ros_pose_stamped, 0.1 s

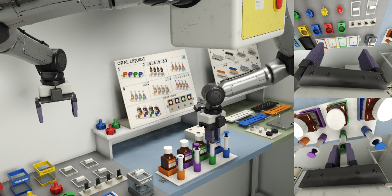R 196 -260 969, 0 1 -100, -21 -98 -1, 19. L 472 231 1159, 0 0 -100, -47 -88 0, 94. Base. Camera -389 795 1486, 63 -73 -28, -77 -64 -5
right_pose: {position: {x: 0.1964, y: -0.2601, z: 0.9694}, orientation: {x: -0.994, y: 0.108, z: -0.001, w: 0.004}}
right_gripper: {position: 0.0193}
left_pose: {position: {x: 0.4722, y: 0.2307, z: 1.1586}, orientation: {x: -0.970, y: 0.243, z: -0.002, w: 0.001}}
left_gripper: {position: 0.0940}
base: {forward: 0.0000, left: 0.0000, turn_left: 0.000}

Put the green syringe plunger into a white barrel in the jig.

right_pose: {position: {x: 0.1963, y: -0.2602, z: 0.9694}, orientation: {x: -0.994, y: 0.108, z: -0.001, w: 0.004}}
right_gripper: {position: 0.0323}
left_pose: {position: {x: 0.4723, y: 0.2307, z: 1.1584}, orientation: {x: -0.970, y: 0.243, z: -0.002, w: 0.001}}
